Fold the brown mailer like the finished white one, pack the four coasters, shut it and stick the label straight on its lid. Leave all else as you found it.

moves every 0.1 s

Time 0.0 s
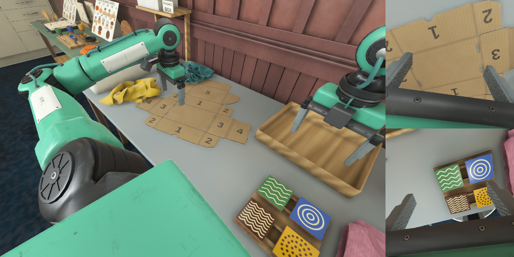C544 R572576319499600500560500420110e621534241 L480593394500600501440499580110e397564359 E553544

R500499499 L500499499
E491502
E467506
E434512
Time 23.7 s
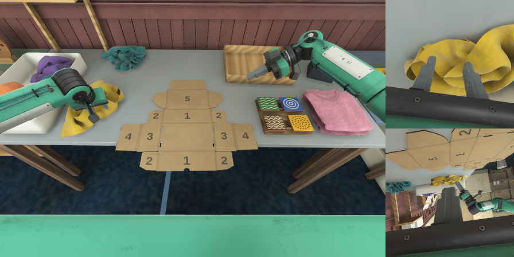C553 R553607392416553492510500400000e630577309 L404628374485590542406500465048e349575284 E500554

L542489472505506501500
L548497470505508501500
L549498469506508501500e510509513
L549498469506508501500
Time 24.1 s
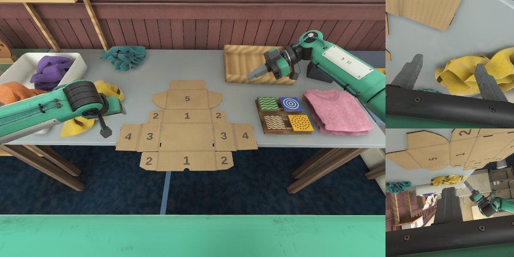C553 R553607392416553492510500400000e630577309 L424625361488585550403501475080e351578287 E500554

L550499470506508501500
L550503472505507501500
L550507474504506501500e528523528
L550511475504505500500e534525529
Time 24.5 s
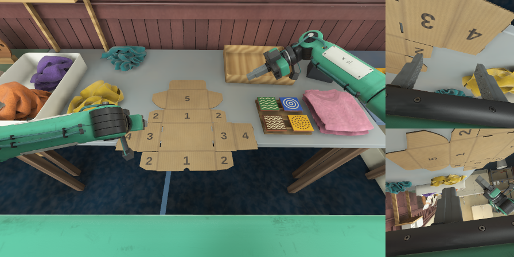C553 R553607392416553492510500400000e630577309 L446627349492581558401500486080e361587297 E500554

L551513476504505500500e538529528
L551513477504506501500e542531526
L551513477505506501500e547530524
L550513477505505501500e549528521
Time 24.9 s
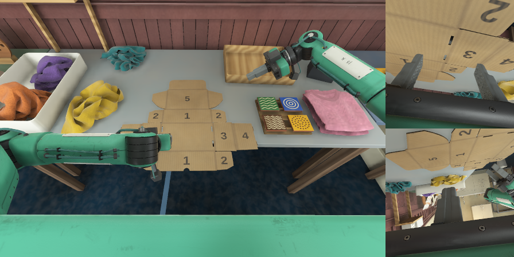C553 R553607392416553492510500400000e630577309 L469633339496577564400500495080e379600309 E500554

L547512478504505500500e547525517
L528507486502503500500
L508502495
hold
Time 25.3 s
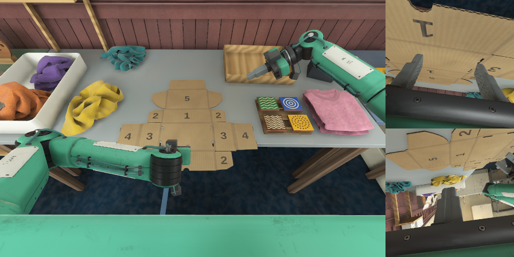C553 R553607392415553492510500400000e629577309 L482636333499574567400499499080e393607313 E500554

hold
hold
hold
L499499500
L498499500
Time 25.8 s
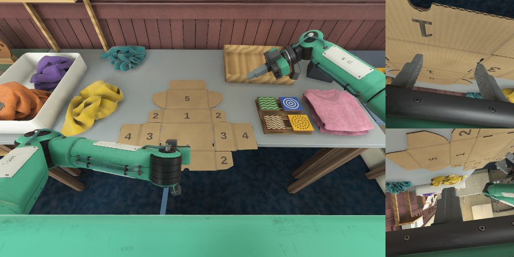C553 R553607392416553492510500400000e629577309 L482636333499574567400500499080e393607313 E500554

hold
hold
hold
R494509500500501502500
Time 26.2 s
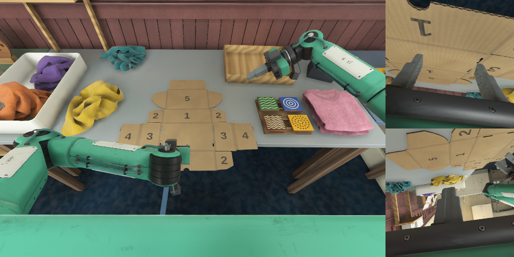C553 R552607392415553492509500400000e629577309 L482636333499574567400500499080e392606313 E500554

R489520500500501505500 L500500499
R487525500500501506500 L500507498
R487524500500502506500 L499513496
R488523500500502506500 L498515496
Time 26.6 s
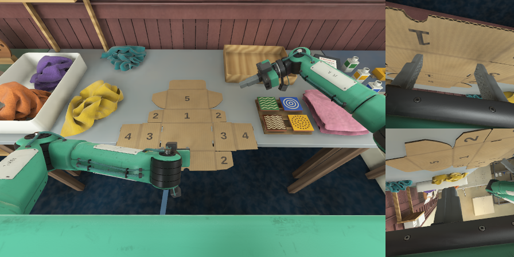C553 R547619393411545494507500400000e627584309 L482640333499574567400500499080e392608312 E500554

R488523501500502505500 L498514497
R487523500500501505500 L499513498
R489522500500501505500e488514502 L499513499e498501497
R493513500499501503500 L499508500
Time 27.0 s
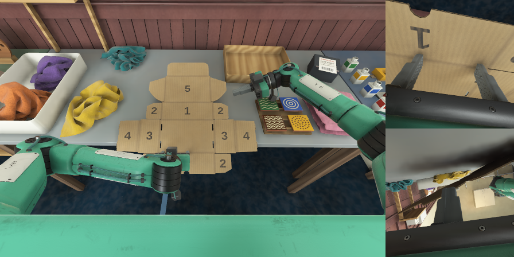C553 R543629393408538495505500400000e623592309 L481646332499574567400500499080e391610310 E500554

hold
hold
hold
hold
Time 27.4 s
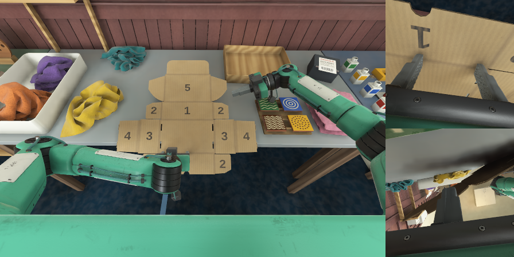C553 R542629393407538495505500400000e622593309 L481646332499574567400500499080e391610310 E500554

R487509495501502498500
R473518492501503497500
R464517494500502501500
R461512498500501505500
